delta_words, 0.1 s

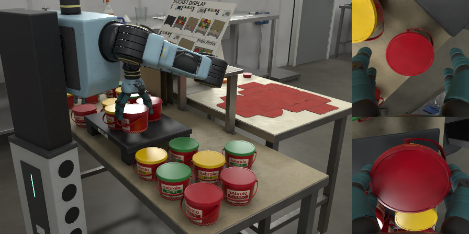R -159 493 1294, 0 100 -1, -87 -1 -49, 106, tips 19 -60 132, 19 62 132, -19 62 132, -19 -61 132. L -411 537 1614, 0 100 0, -29 0 -96, 112, tips 19 66 131, 19 -66 131, -19 -66 131, -19 65 132. Base. Camera 675, 0 37 93, 100 1 0

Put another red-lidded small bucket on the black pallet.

R down 2 close 15t499540502i503435495m503437495r503563495 L left 4 down 7 away 1t500499500i500500500m500501500r500499500 B500500500
